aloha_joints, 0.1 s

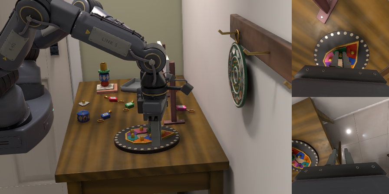R joints 27 38 10 75 -28 63 6, 523 -418 111, 0 0 -100, -22 -97 0, 25. L joints -34 76 1 53 -20 64 76, 533 -141 42, 0 0 -100, 52 -85 0, 11. Torso joints 509. Base. Camera 447 -1550 603, 5 95 -31, 100 -6 -5
[-0.589, 1.319, 0.026, 0.926, -0.345, 1.124, 1.333, 0.10, 0.464, 0.662, 0.166, 1.317, -0.490, 1.098, 0.098, 0.23, 0.509, 0.000, 0.000, 0.000]

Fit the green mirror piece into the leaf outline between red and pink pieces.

[-0.586, 1.330, 0.024, 0.923, -0.345, 1.115, 1.332, 0.08, 0.464, 0.660, 0.166, 1.317, -0.489, 1.100, 0.097, 0.23, 0.509, 0.000, 0.000, 0.000]
